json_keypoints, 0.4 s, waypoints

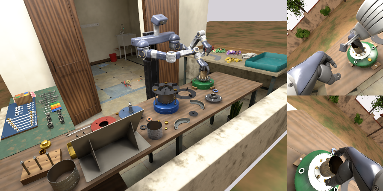R 482 255 155, 0 2 -100, 100 3 0, 85, tips 15 -4 124, 24 96 126, 6 97 125, -10 41 64, -22 40 57. L 369 408 289, -1 0 -100, -100 10 1, 10, tips 15 -29 125, 15 -64 125, 7 -43 74, -10 -40 66, -21 -39 60. Base. Camera 1528 -1078 782, -77 43 -47, 53 84 -9
{"right": {"points": [482.2, 252.0, 274.7, 429.7, 253.2, 154.6, 535.1, 256.1, 154.8], "thumb": [14.9, -3.9, 124.3], "index": [23.6, 96.4, 125.6], "middle": [6.2, 96.6, 125.3], "ring": [-9.8, 41.0, 63.9], "little": [-21.9, 39.6, 56.8]}, "left": {"points": [369.7, 408.4, 408.5, 354.0, 409.8, 288.6, 384.0, 406.9, 288.4], "thumb": [15.3, -28.6, 124.8], "index": [15.2, -64.3, 125.5], "middle": [6.5, -43.2, 74.0], "ring": [-9.7, -39.9, 66.2], "little": [-21.0, -39.2, 59.6]}, "base": [0.0, 0.0, 0.000]}

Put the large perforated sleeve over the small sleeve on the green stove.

{"right": {"points": [482.6, 251.7, 285.2, 430.5, 252.9, 165.1, 535.0, 255.8, 165.3], "thumb": [14.9, -3.3, 124.3], "index": [23.6, 96.6, 125.6], "middle": [6.1, 96.9, 125.3], "ring": [-9.8, 40.2, 65.8], "little": [-21.3, 39.5, 58.6]}, "left": {"points": [369.7, 408.3, 408.5, 354.1, 409.8, 288.6, 383.9, 406.9, 288.4], "thumb": [15.5, -28.3, 125.0], "index": [15.2, -63.4, 125.5], "middle": [6.5, -43.3, 74.2], "little": [-21.5, -40.0, 58.8]}, "base": [0.0, -0.1, 0.000]}
